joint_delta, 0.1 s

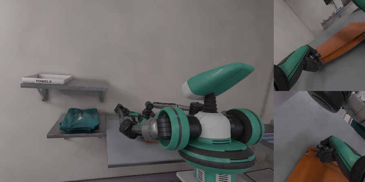R joints 103 -14 -90 68 92 -79 -8, 415 205 849, -1 -44 -90, 0 90 -44, 1, tips 19 41 123, 25 58 126, 4 57 125, -12 52 121, -28 54 109. L joints 72 28 -28 45 103 -96 -84, 627 199 847, 0 -44 -90, 0 90 -44, 1, tips 16 -45 121, 20 -62 126, 4 -59 125, -13 -54 122, -27 -55 109. Torso joints 162. Base. Camera -514 526 1354, 95 -24 -19, -22 -97 9

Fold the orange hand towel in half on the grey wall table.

R498494499492499501498499t500529485i495481492m501491496r500500500l500500500 L501501500494500498494499t502478489i499521492m501508496r500500500l500500500
